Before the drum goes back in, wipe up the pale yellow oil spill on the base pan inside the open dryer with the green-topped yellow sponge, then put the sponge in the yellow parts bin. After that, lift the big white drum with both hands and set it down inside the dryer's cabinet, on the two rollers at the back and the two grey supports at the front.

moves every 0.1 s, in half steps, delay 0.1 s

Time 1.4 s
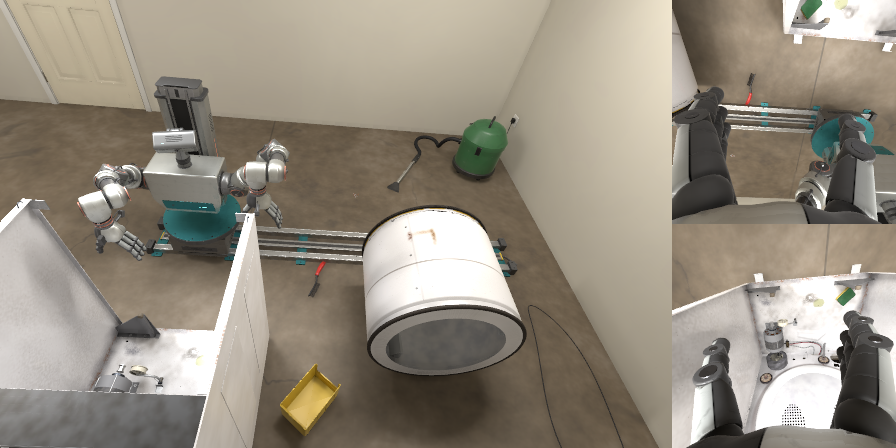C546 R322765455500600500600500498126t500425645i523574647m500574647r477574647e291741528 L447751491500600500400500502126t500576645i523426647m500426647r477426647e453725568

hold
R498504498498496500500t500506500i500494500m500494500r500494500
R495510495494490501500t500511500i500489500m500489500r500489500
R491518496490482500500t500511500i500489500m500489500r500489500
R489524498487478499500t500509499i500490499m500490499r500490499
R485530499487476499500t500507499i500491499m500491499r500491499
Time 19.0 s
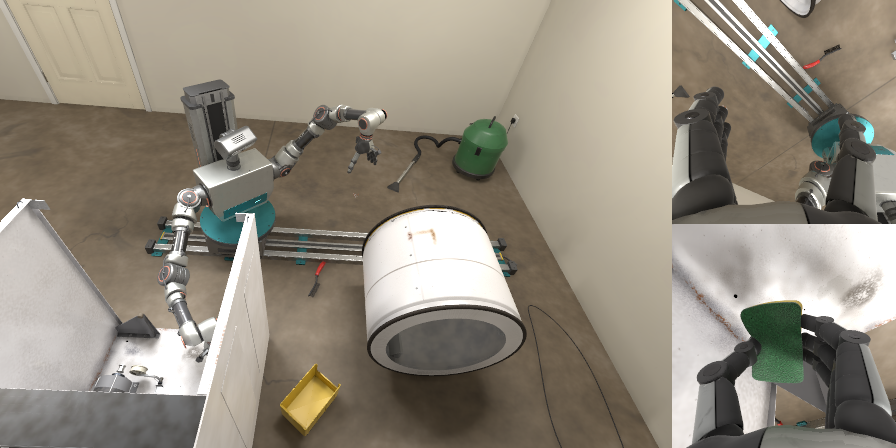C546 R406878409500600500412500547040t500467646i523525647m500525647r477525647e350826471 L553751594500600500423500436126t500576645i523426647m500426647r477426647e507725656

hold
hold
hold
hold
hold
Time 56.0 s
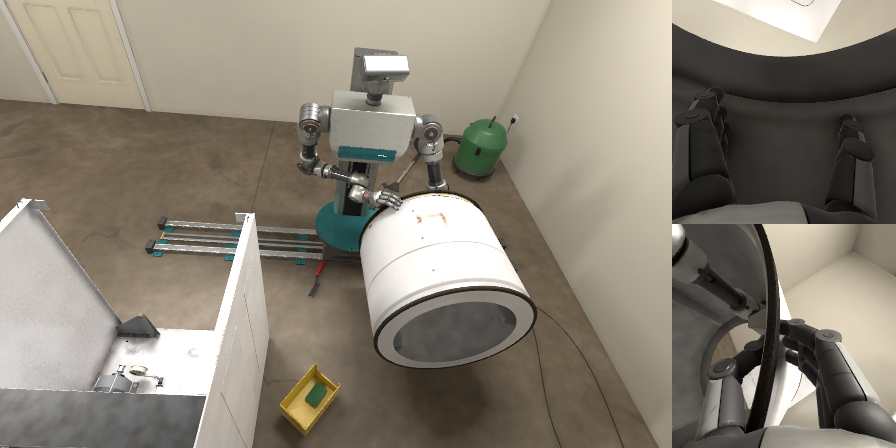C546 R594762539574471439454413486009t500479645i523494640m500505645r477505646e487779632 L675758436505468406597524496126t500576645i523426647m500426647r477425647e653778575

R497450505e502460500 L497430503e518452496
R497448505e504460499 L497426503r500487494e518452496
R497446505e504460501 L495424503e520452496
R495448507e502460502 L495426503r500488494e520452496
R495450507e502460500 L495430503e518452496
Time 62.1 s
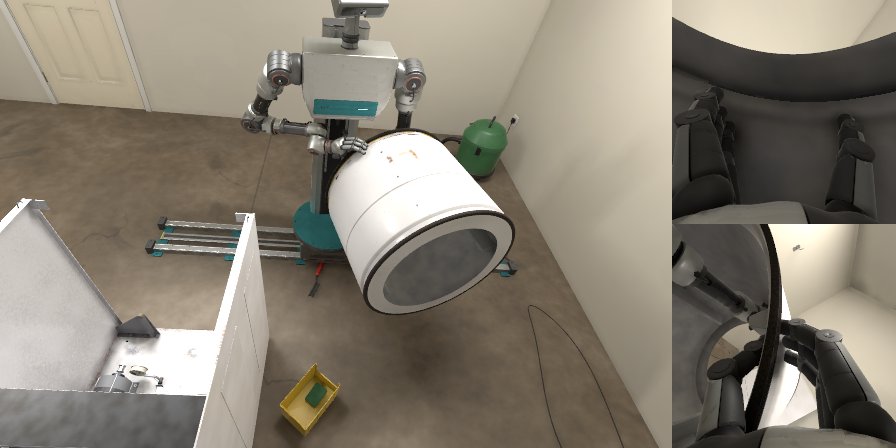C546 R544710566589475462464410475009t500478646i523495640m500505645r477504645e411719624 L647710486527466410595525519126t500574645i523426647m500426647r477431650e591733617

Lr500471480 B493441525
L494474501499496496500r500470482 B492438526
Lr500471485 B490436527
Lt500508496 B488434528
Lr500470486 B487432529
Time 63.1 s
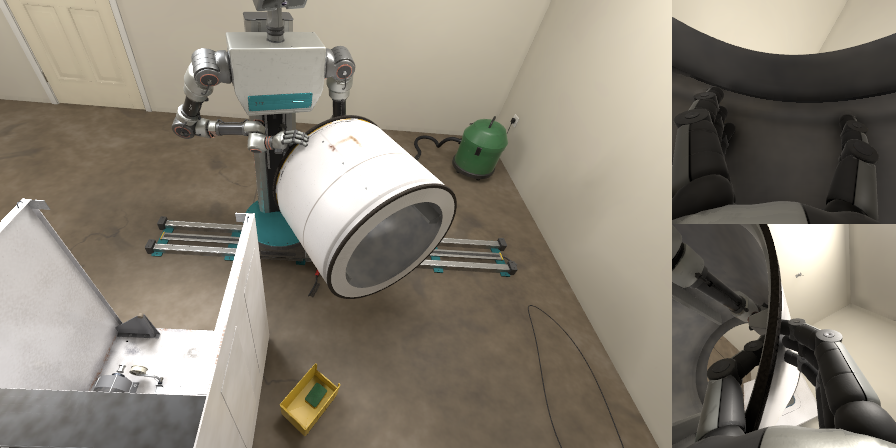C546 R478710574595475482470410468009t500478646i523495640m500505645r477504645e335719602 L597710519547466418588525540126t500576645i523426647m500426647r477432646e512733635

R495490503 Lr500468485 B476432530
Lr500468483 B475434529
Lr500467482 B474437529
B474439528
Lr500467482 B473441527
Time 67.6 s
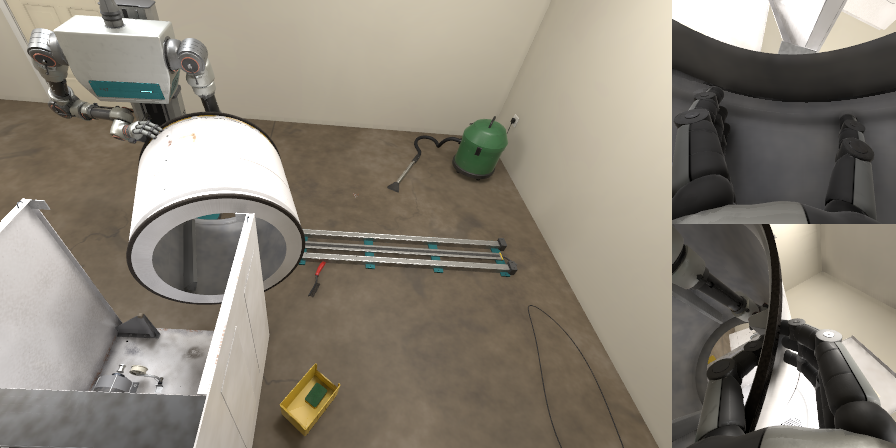C546 R331710569588475460463410476009t500478646i523494640m500505644r477503644e203719631 L433710486526466409595525518126t500577645i523426647m500426647r477426646e382733616

R495488503 L491474504
R487488505502500498500 L480474500499498496500
R477488505 L466472493501500496500
R464488506500502498500 L453470490t500505497
R459490507 L444470488499500494500
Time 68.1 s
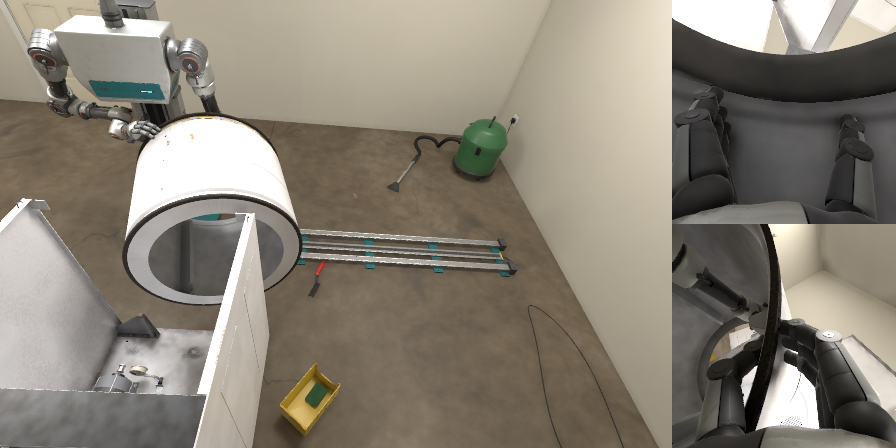C546 R328710568588475459463410476009t500478646i523494640m500505644r477503644e199716631 L429710484524467409595525516126t500576645i523426647m500426647r477426647e379733616

R457490508500502498500 L438472487497502495500
R457490508500504498500 L438474489497502495500
R459490509500504498500 L441474491497504497500r500471480
R459490511500504498500 L441474491499504496500
R462490513500504498500 L441474491499504494500t500505498
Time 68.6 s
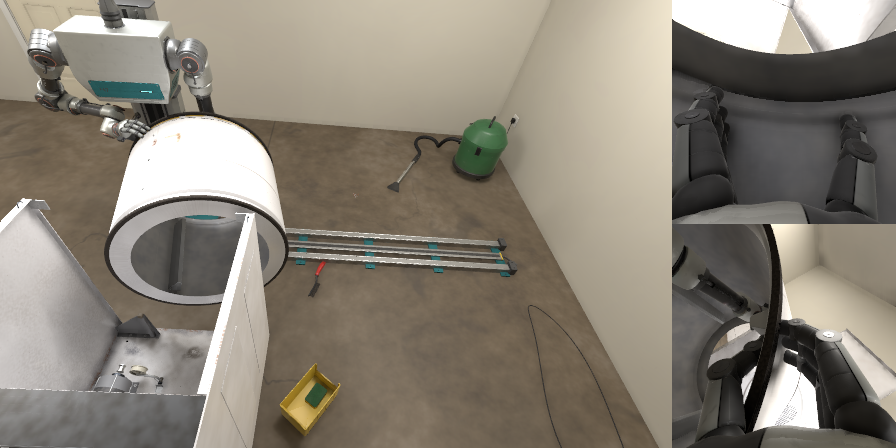C546 R317710569586475455462410477009t500478646i523494640m500505644r477503644e190709632 L413709480521466408596524513126t500577644i523426647m500426647r477425646e370734614

R462490515500504498500 L441474493499504494500
R465490516500504498500 L443474494499504494500t500504498r500472482
R469488515500504498500 L445474494496504493500r500472483
R471490517500506498500 L445476494496506493500
R473490516500506498500 L447476493499506494500r500473484
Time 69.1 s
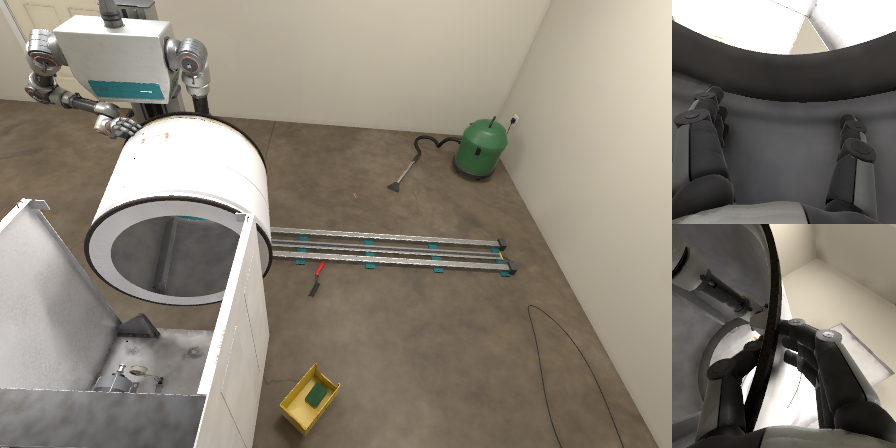C546 R307710572583475450461410480009t500478646i523494640m500505644r477503644e183702635 L398709477516466407597525507126t500577644i523426647m500426647r477424645e364734613

R475490516500506498500 L447476493499506494500t500503499
R479490515500506498500 L449474491497506495500r500474484
R484492512500506498500 L454476486497506495500r500473484
R490492502498506498500 L460476478499508494500t500503499r500474485
R500490490500506498500 L472476467499506494500
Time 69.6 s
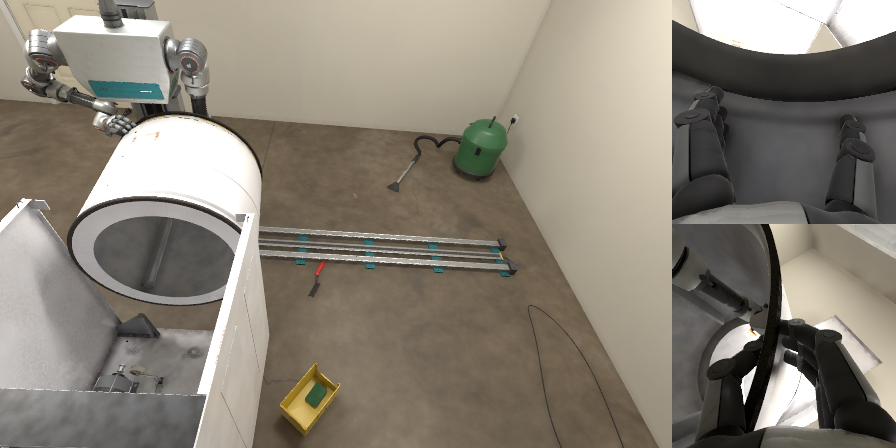C546 R301710574579475444459410483009t500478646i523494640m500505644r477503644e181697639 L385709473508466406597525500126t500576645i523426647m500426647r477424645e362734610

R509490477500504498500 L484474458497504495500r500475485
R516490470500504500500 L494474454497504495500
R517490467500504500500 L497474451499504494500r500476485
R518488463 L499474451499502494500
R516490460500502498500 L501472449497502495500t500503498r500475485
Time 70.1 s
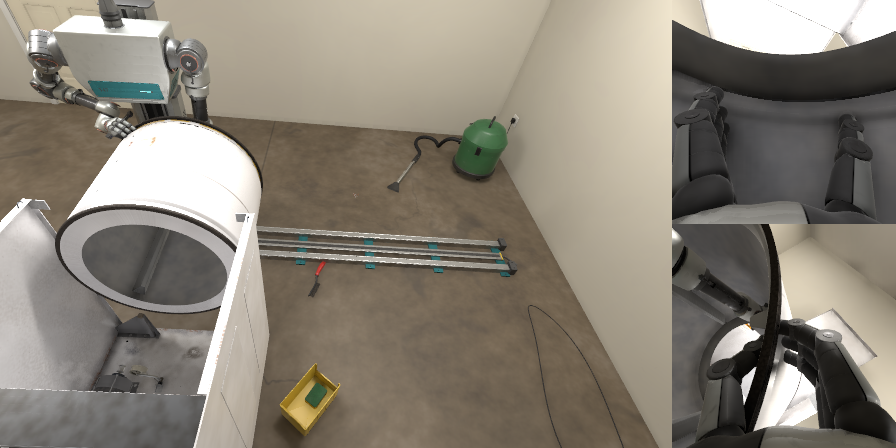C546 R305710565576475439458410485009t500478646i523494640m500505644r477503644e190703642 L382709459502466406597525494126t500576645i523426647m500426647r477425646e367734597

R515490456 L499472443r500475486
R514488452500502498500 L499470441497500495500
R511488448 L499470439497502495500
R509488447500500500500 L501468440e518486432
R508486445 L499468439497500497500t500502499r500476485e514482433
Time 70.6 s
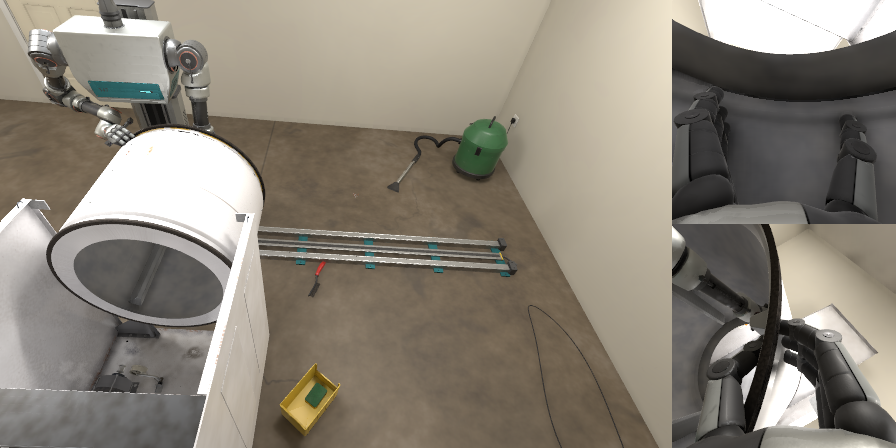C546 R309710550574475437458410486009t500478646i523494640m500505644r477503644e200712639 L383709442499466406597524490126t500577644i523426647m500426647r477425647e373732580

R507484447500500498500 L497466439
R504484446500502498500 L497466439t500501499
R502486444 L499466439499498494500
R502484444 L497464439
R502484444 L497464439497498495500t500500501r500476487
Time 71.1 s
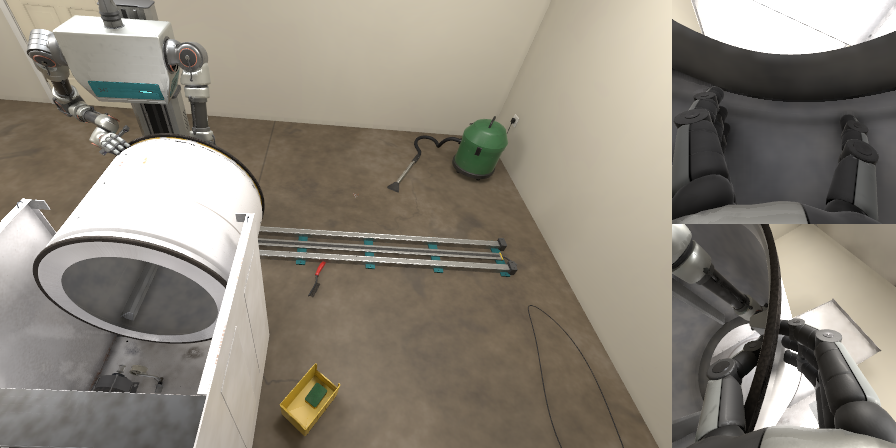C546 R311709533573475436458410487009t500478646i523494640m500505644r477503644e209721631 L383708423498467406596524489126t500577644i523426647m500426647r477425646e376725562

R498484445 L496464444
R497484451 L497462449
R498482464 L498462462
R500482480 L497462476t500500499
R497484497 L498464492r500476486
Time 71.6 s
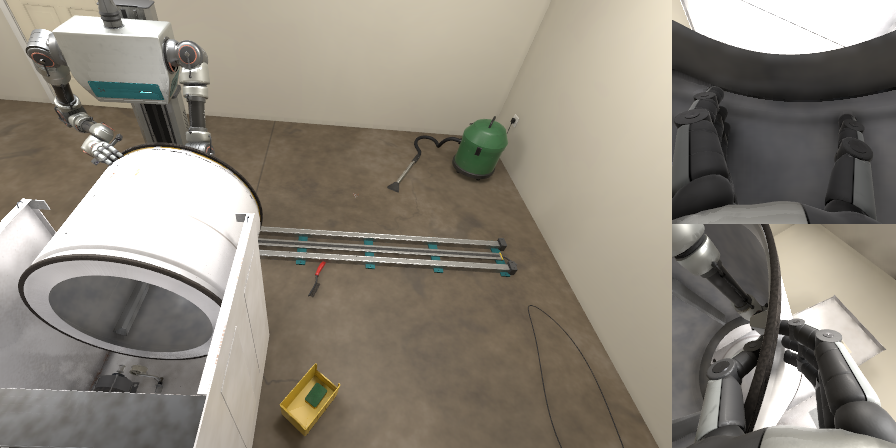C546 R311709517572475436458410487009t500478646i523494640m500504644r477503644e213726621 L383708408497466406596524489126t500576645i523426647m500426647r477426647e378716548

R497484507
hold
hold
hold
R500486510 L497464507t500499501
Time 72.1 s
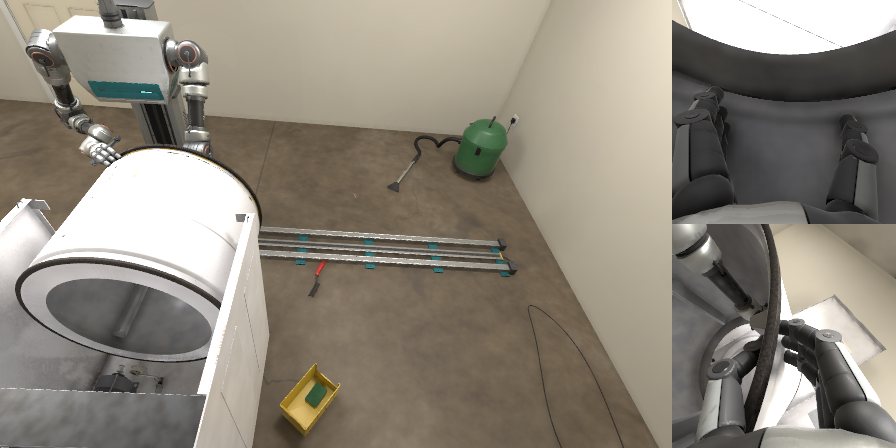C546 R310708517572475436458410487009t500478646i523494640m500505644r477503644e214726621 L383708407498467406596524489126t500576644i523426647m500426647r477425646e377716548

L500464508r500477487 B500501498
R500486510 L504464509 B500501497
R502486510498496498500 L507464511495496497500 B500501496
R502486510 L509464512 B501501495
R502488510500496498500 L509464512 B501502493
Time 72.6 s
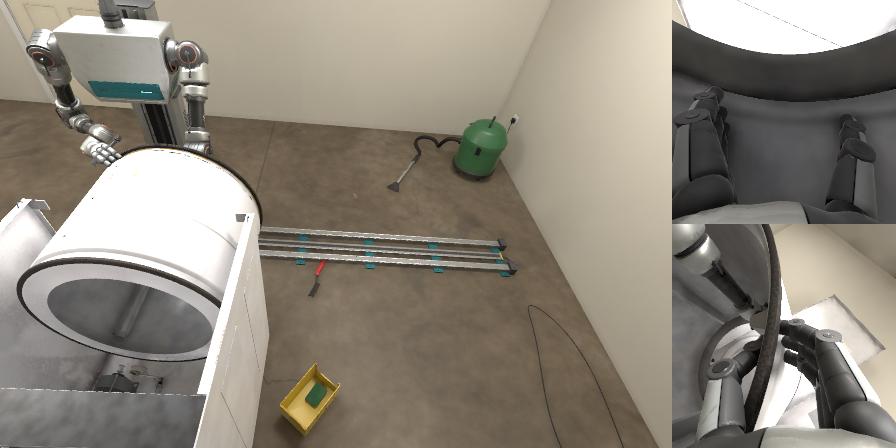C546 R311708517572475436458410487009t500478646i523494640m500505644r477503644e214727621 L383708407498467406596524490126t500575645i523426647m500426647r477425647e377717548

R504488507500494498500 L513464513497496495500r500477486 B500503492
R505486511 L518464516497494495500 B500503492
R507484511498494498500 L520464516495494495500 B500503491
R507484511 L520466518495494495500 B500503489
R506486509500494498500 L522466518497494495500 B500504488
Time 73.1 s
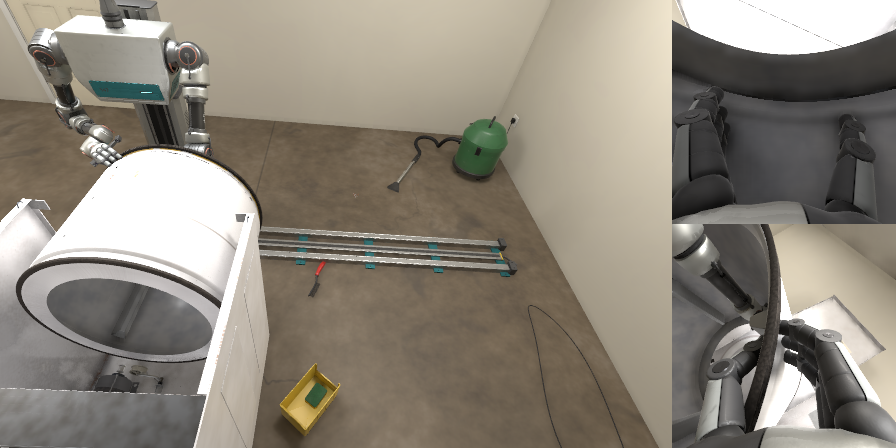C546 R311709517573475436458410488009t500478646i523494640m500504644r477503644e214727621 L383707407499467406596524490126t500576645i523426647m500426647r477425646e377719548

R506486509500492498500 L525464519497494495500 B500504487
R508486508500492498500 L527462521495494495500 B500504487
R510484510500492498500 L530464522495494495500r500478488 B500504486
R510486510498492500500 L532466524495494495500r500478488 B500505484
R510484510498492500500 L534466525495492495500e513506511 B500506483
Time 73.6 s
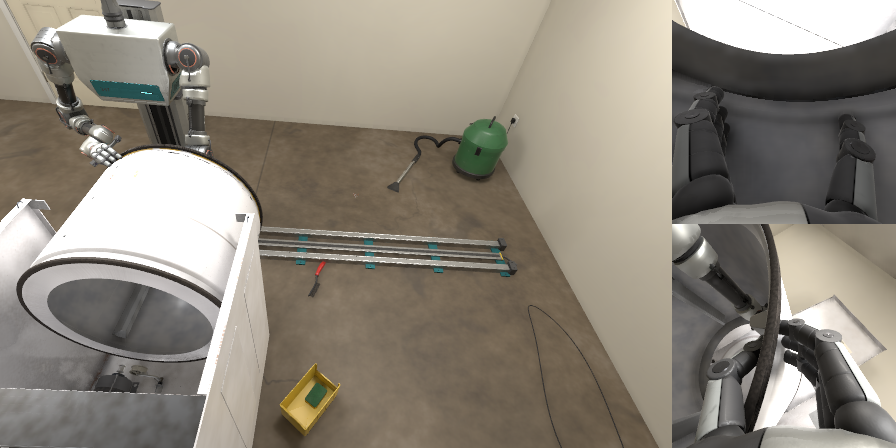C546 R311709517573475436458410487009t500478646i523494640m500504644r477503644e214728621 L383707407498467406597524490126t500575645i523426647m500426647r477425646e377721548

R510486510500490498500 L536464525495492495500r500478488 B500506483
R512486510500490498500 L539464526497492495500 B500506482
R512486508500490498500 L538466524497492495500r500479488 B500506481
R512486510500490498500 L539466526495492495500 B500506481
R512486510498490498500 L541466528495492495500 B499506480
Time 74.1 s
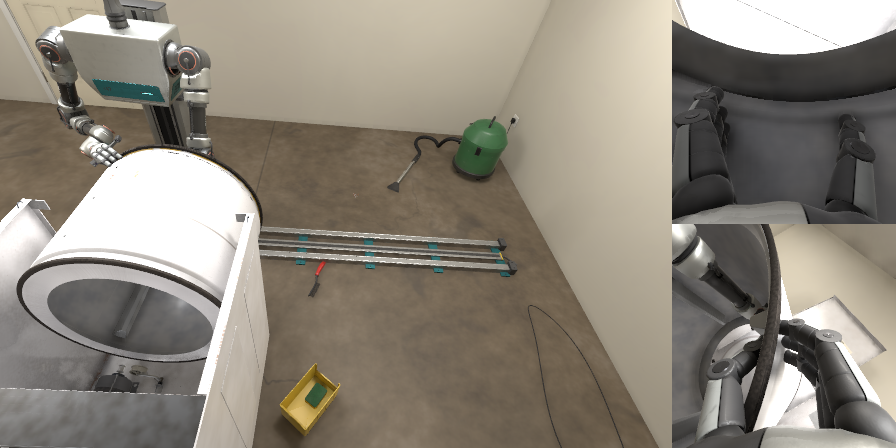C546 R311708516573475436458410487009t500478646i523494640m500504644r477503644e215728621 L384707407498467406596524490126t500576645i523426647m500426647r477425646e377724548

R512486510498490498500 L543464529497490495500 B499507479
R512484510500490498500 L543464529495490495500 B499507479
R514486507500488500500 L545466527495490495500 B499507479
R516486507500488500500 L547468528497490495500r500479489 B499507478
R513486505500490498500 L547466528497490495500 B499508477
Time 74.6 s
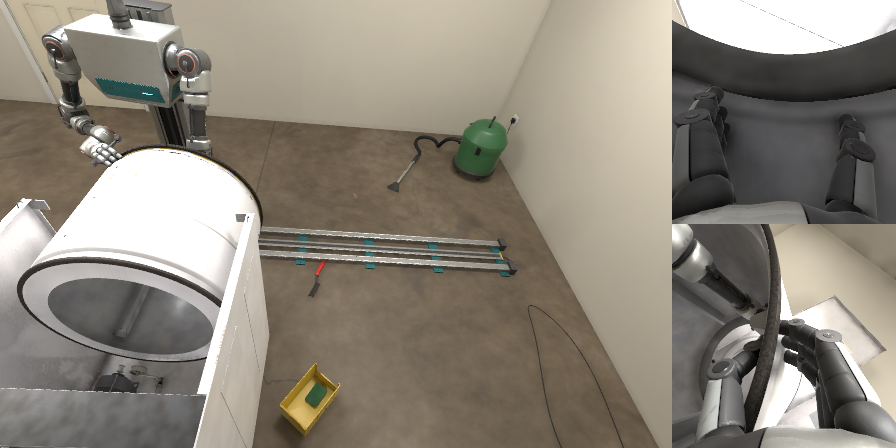C546 R311708517573475436458410487009t500478646i523494640m500505644r477503644e215727622 L384707407499467406597524490126t500576645i523426647m500426647r477425646e377726548

R516486507498488498500 L550464530495490495500 B499508476
R516486507498488498500 L552466529495490497500 B498507476
R516486507500488498500 L550468530497490497500 B498507476
R514484507500488500500 L550466530495488495500 B499508476
R516486507500488500500 L552466529495488495500r500479488 B498508476
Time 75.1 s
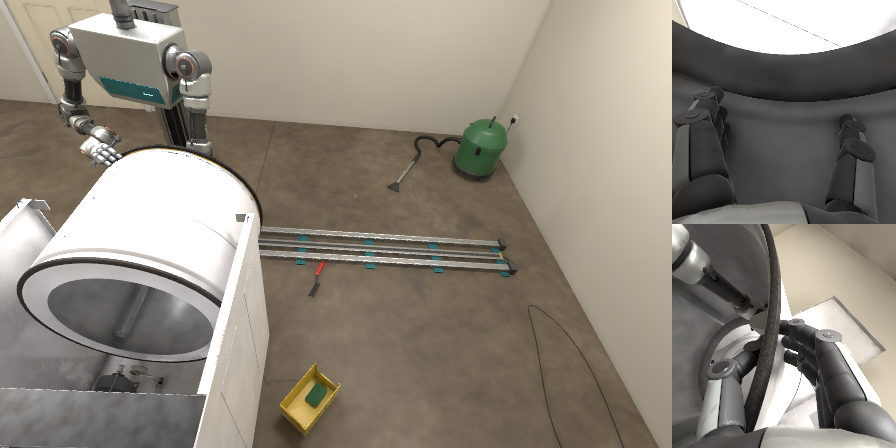C546 R311708517573475436458410487009t500478646i523494640m500504644r477503644e215726622 L384707407498467406596524490126t500576645i523426647m500426647r477426647e376729548

R517486504500488498500 L553468527497488495500 B497508476
R516486507498488498500 L552468529497490495500r500480489 B498508476
R515484505498488498500 L551464527495488495500 B498508476
R515488503500488500500 L551468527495488495500 B497508476
R515486503500488500500 L551468527497490497500 B497508476
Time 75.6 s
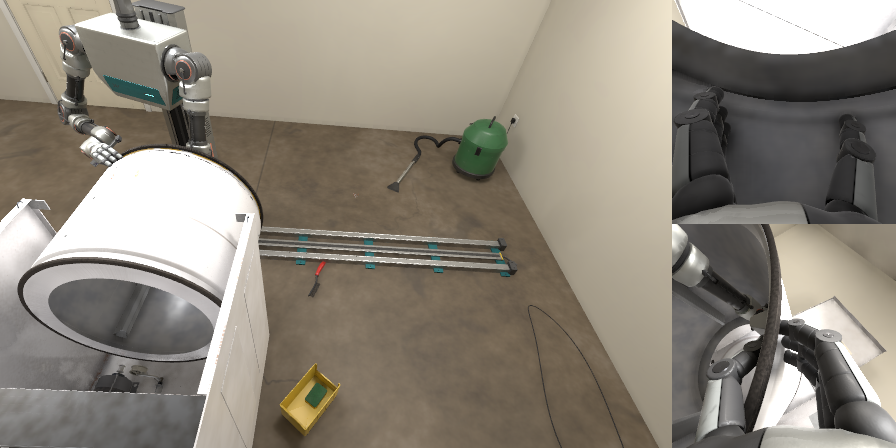C546 R311708516573475436458410487009t500478646i523494640m500505644r477503644e215724621 L384707407499466406597524490126t500576645i523426647m500426647r477426646e376730548

R518484506500488498500 L552468529497490497500 B498507476
R515484505500488498500 L551466525495490495500t500499501 B497507476
R513488503498488498500 L549468526497490495500 B497507476
R515484503498488498500 L551468527497488495500 B497507477
R515486503500488500500e481484461 L551468525495490495500 B496507477
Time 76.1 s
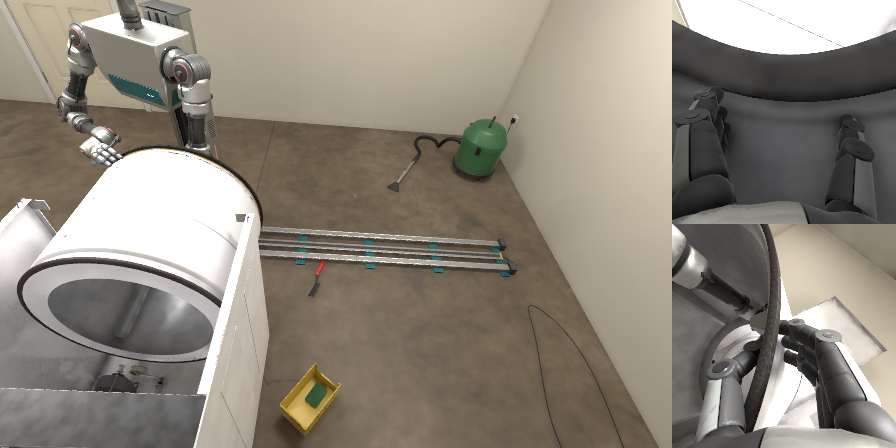C546 R311709516573475437458410487009t500478646i523494640m500504644r477503644e214720621 L384707407498467406597524490126t500576645i523426647m500426647r477426646e375732548

R515486505500490500500e483484463 L548468524495490495500 B496507478
R515484505500490498500e481480461 L548466524497490495500 B497507478
R515484503500488498500e483478459 L546468522497490495500t500499500 B497506479
R513486501498490500500e483480461 L546470520497490495500 B497506479
R513486503498490500500e483480463 L544468523495490497500 B497506480
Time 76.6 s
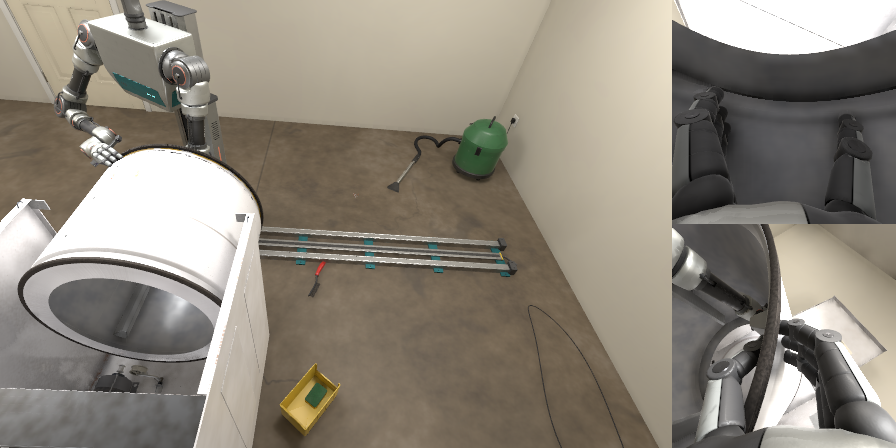C546 R312709516573475436458410486009t500478646i523494640m500504644r477503644e215715621 L384707407498467406597524490126t500576645i523426647m500426647r477426646e375732547

R515486503500490498500e485480462 L544468521495490497500t500499500 B496505480
R513486503500490498500e486480464 L542468521497492495500 B497505481
R513484503498490498500e488482466 L539468520497492495500 B497505482
R513486501500490500500e489482468 L539468518497492495500 B497504483
R511486504500492500500e489482470 L537470518497492495500 B497505483
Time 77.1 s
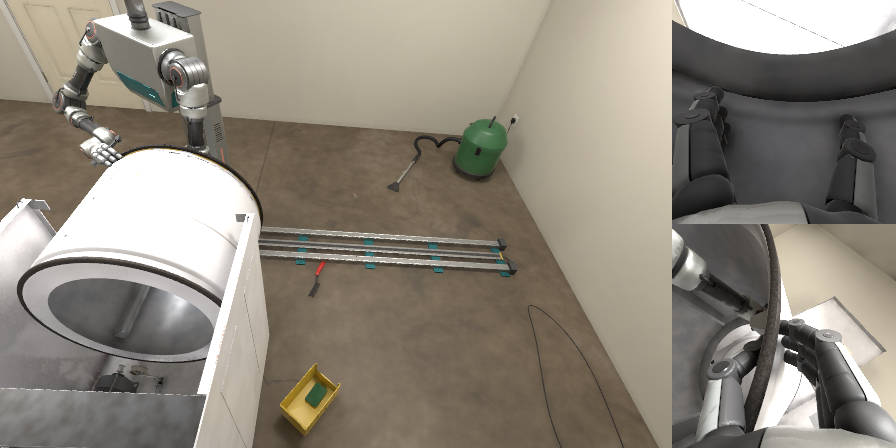C546 R312709516573475437458410487009t500478646i523494640m500504644r477503644e216711621 L384707407498467406597524490126t500576645i523426647m500426647r477426646e375733547

R511484504498492498500e490482472 L535468519495492495500r500480490 B497504484
R512486506500492498500e490482472 L533468517495492497500 B497504485
R509486504500492498500e490484474 L530468516497494495500t500499500 B497504487
R509486504500492500500e492484475 L528468514497494497500 B497503487
R510486506500494500500e493486479 L528470514497492497500 B498503488
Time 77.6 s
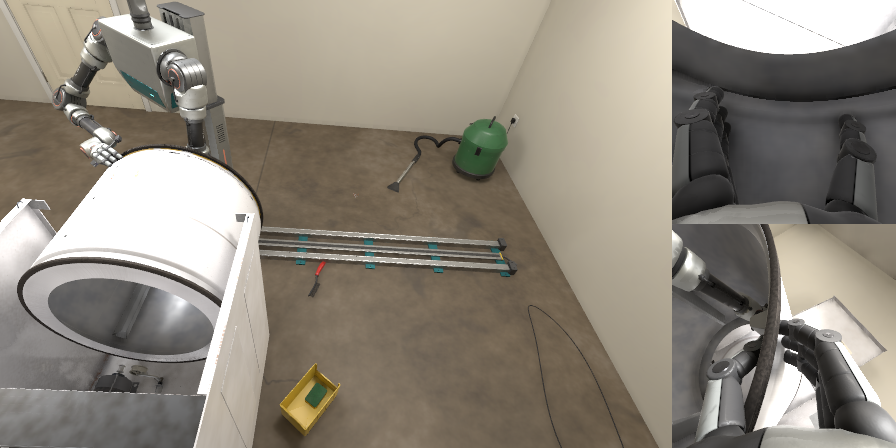C546 R312709516573475437457410487009t500478646i523494640m500504644r477503644e218709621 L384707407498466406597524489126t500576645i523426647m500426647r477426647e375734547

R508486506498494498500e491486479 L522468514 B499503489
R505488505500494498500e494486481 L521468512497494497500r500480488 B498502490
R505486505500494500500e494486483 L521470512497494497500t500498501 B498501491
R507484511e493488485 L518468514497494497500 B499502493
R504484509500496498500e493490487 L513468511 B499502494
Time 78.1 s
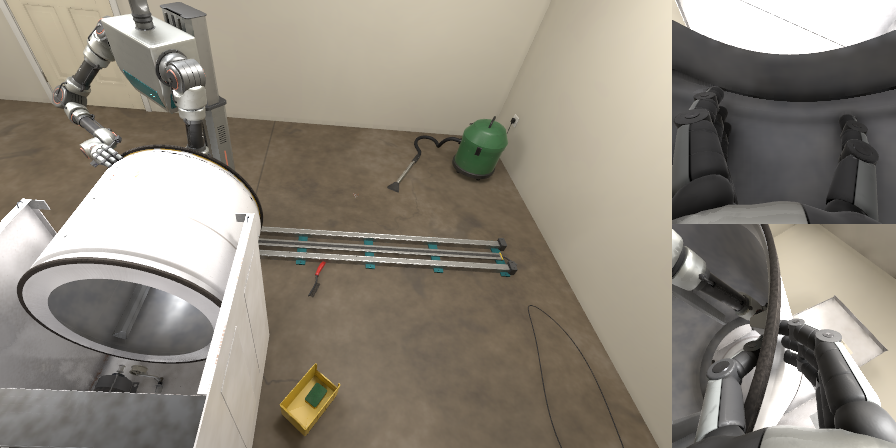C546 R312709516573475436458410487009t500478646i523494640m500504644r477503644e219706622 L384707407498467406596524490126t500576644i523426647m500426647r477426646e374734547

R503486505500496498500e495490489 L510470508t500498501 B498501494
R504486507e495492489 L510470508 B499501495
Re496492491 L508468510495498495500
R500486508500496498500 L504468507495498495500 B499500498
R500486508 L502470508t500499501
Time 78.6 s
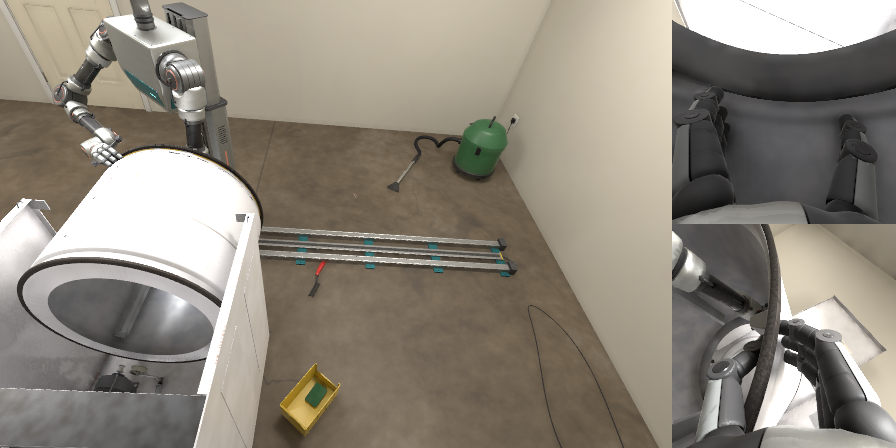C546 R312709516573475436458410487009t500478646i523494640m500504644r477503644e219705622 L385707407499467406597524490126t500575645i523426647m500426647r477425646e374734547

Lr500481490
hold
Lt500499501
Lr500481491
hold
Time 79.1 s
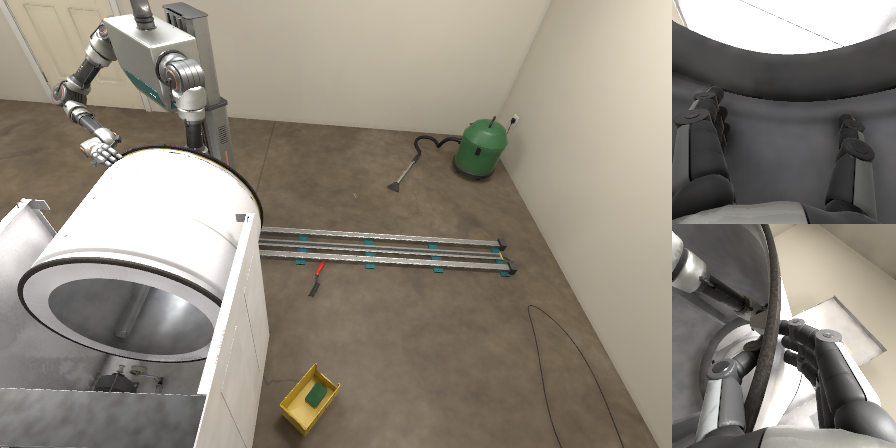C546 R312709516573475436458410487009t500478646i523494640m500504644r477503644e219705622 L384707407499467406597524490126t500575645i523426647m500426647r477425646e374734547

hold
L500488510498500500500
hold
Lt500499500r500480488
Re500510502 Le488508490
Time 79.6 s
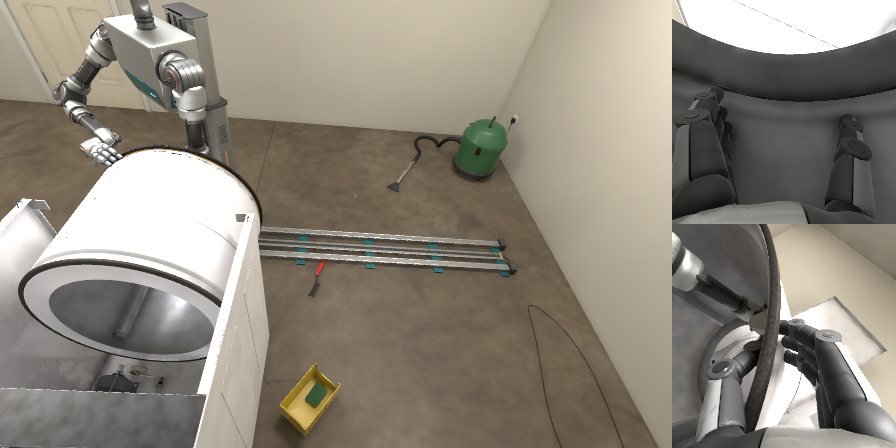C546 R312708516573475436458410487009t500478646i523494640m500504644r477503644e219704622 L384710408498467406596526489126t500577645i523426647m500426647r477428648e375734548

Lr500478487
Re498512500 Lr500478488e492514492
Re496514499 Le494516493
Re496516501 L498470509t500497501e496520493
Re496516499 Lr500479489e496518491
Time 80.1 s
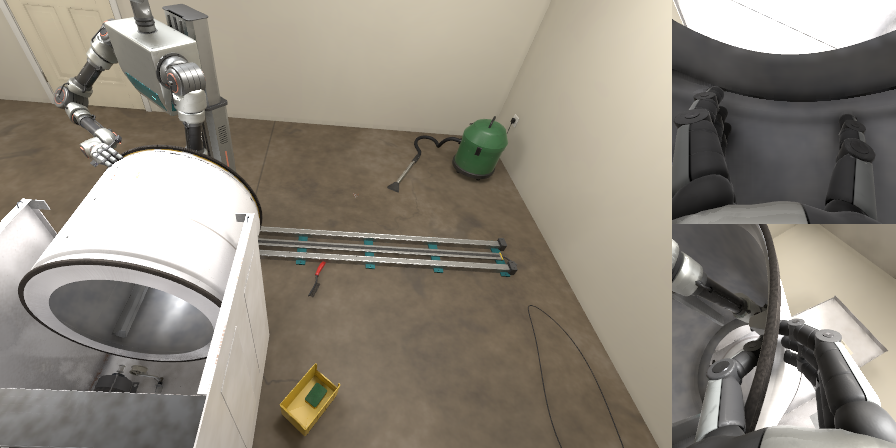C546 R312709516573475436458410486009t500478646i523494640m500504644r477503644e219710623 L384709408499468405596526490126t500576645i523426647m500426647r477427646e372738547

Re498520498 Le495522489
R502484508e498524498 Le495524489
Re498526498 Lr500479489e495526487
Re500528500 L500468508t500497501e495526485
Re500532500 Le493528485
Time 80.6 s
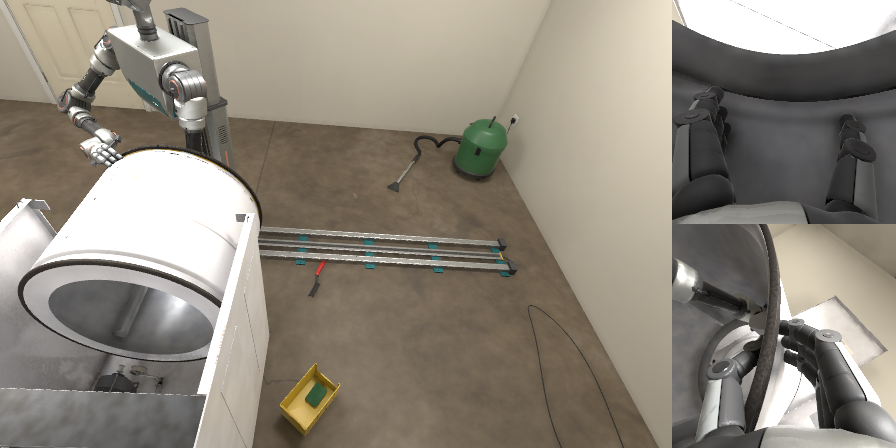C546 R311709516573475436458410486009t500478646i523494640m500504644r477503644e219717624 L384709407499468405596526490126t500576645i523426647m500426647r477426646e369745545

Re502534500 Lt500497501r500479489e494530483
Re502538500 Le494532481
Re504542499 Le495534479
Re505544497 Le495536479
Re507546496 Le495534477
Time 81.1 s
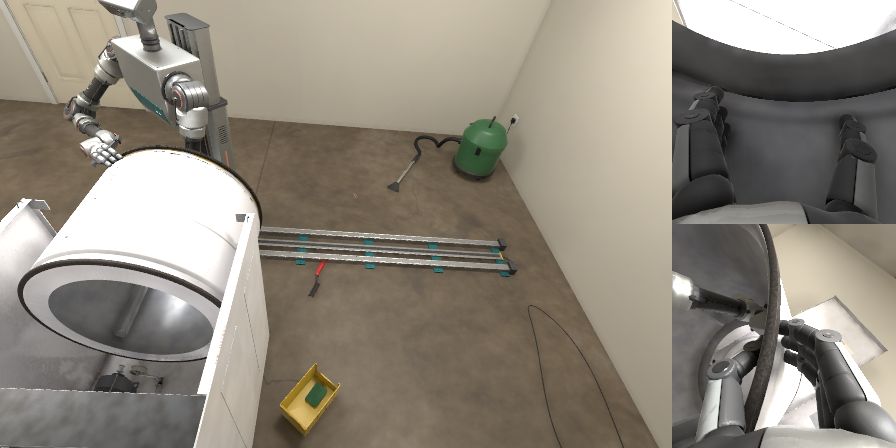C546 R311709516573476436458410486009t500478646i523494640m500504644r477503644e221730625 L384709407499468405596526491126t500576645i523426647m500426647r477426646e366754542

Re509544494 Le494534475
Re505548495 Le496536472
R502484510e505524495 Le502518483
Re506534490 Le501526477
Re503540485 Lr500480489e500534473
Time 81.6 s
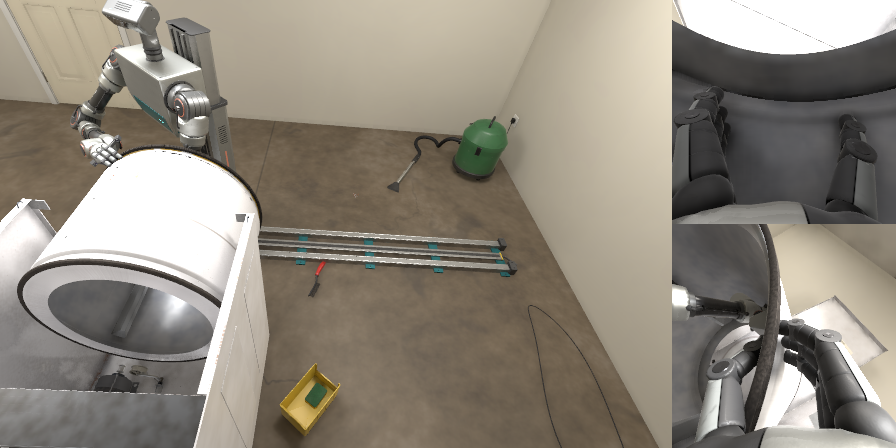C546 R312708517573475436458410486009t500478646i523494640m500504644r477503644e223740624 L384709408499468405596526491126t500575645i523426647m500426647r477426646e363762538

Re513564493 Lr500480490e494544462
Re497514488 Le501518479
Re518560498 Le497536468
Re519552502 Le498528472
Re519546504 Le499520476
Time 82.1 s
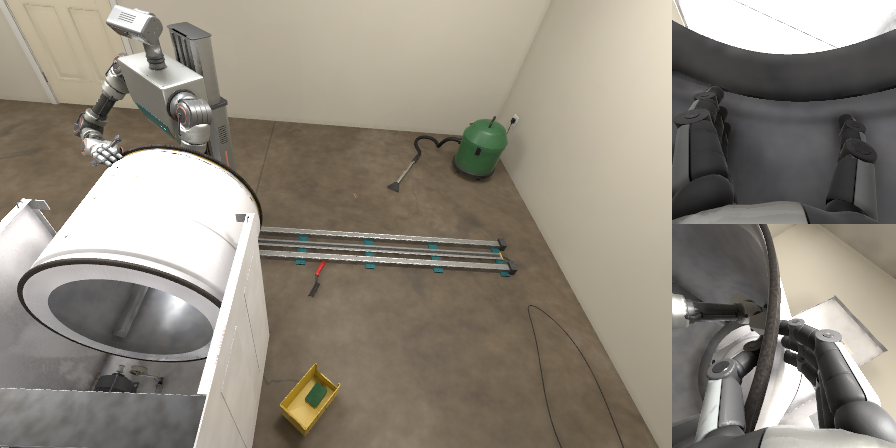C546 R312708516573475436458410487009t500478646i523494640m500504644r477503644e223744622 L384709407499467405596525490126t500575645i523426647m500426647r477426647e362766535

Re519548504 Le499522476
Re519548504 Lt500498502e499522476
Re519548504 Le499522476
Re519548504 Le496522474
Re519548504 Lr500478488e496522474
